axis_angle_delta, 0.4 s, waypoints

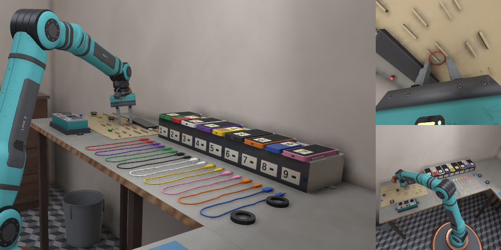R 520 610 17, 12 1 -99, -98 14 -12, 39. Camera 289 -1100 360, 29 94 -20, 96 -29 5

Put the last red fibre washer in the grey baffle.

position: -5.3 -2.7 4.6; rotation: 0.48 0.34 0.81 9.4; gripper: 3.5
